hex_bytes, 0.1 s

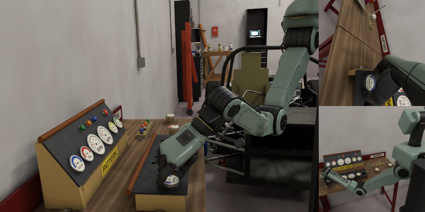R 12 376 705, -30 88 37, -78 0 -63, 31, tips 21 22 149, 20 90 150, 8 54 76, -13 51 67. Base. Camera 450, -1 23 97, 100 5 0

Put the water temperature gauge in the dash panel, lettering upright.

800800800800800800DA87F47AC80D7F985A80D800800800800800800800800800
